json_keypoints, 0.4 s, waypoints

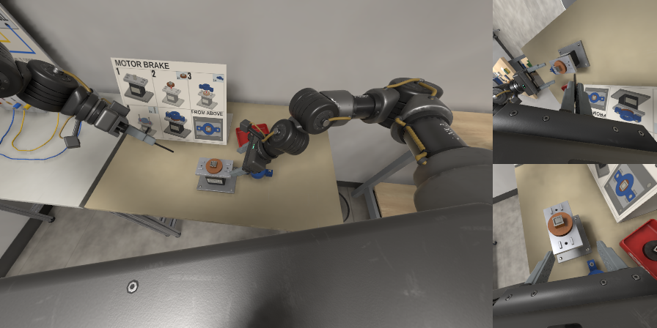R 421 -25 978, 24 60 -76, 93 -37 0, 80. L 466 214 1078, -9 -60 -80, 74 49 -45, 5. Base. Head -8 59. Camera 117 -10 1466, 51 -7 -86, -15 -99 0
{"right": {"points": [392.4, -97.4, 1069.3, 374.5, -6.7, 977.9, 467.6, -43.7, 977.9]}, "left": {"points": [476.9, 285.1, 1173.9, 474.9, 219.6, 1072.6, 456.7, 207.5, 1083.8]}, "base": [0.0, 0.0, 0.000], "head": [-0.146, 1.030]}

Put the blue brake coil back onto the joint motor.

{"right": {"points": [376.8, -184.5, 1022.7, 374.4, -92.4, 931.0, 459.9, -144.5, 931.1]}, "left": {"points": [476.8, 285.1, 1174.0, 473.1, 218.5, 1073.8, 458.2, 208.7, 1082.8]}}
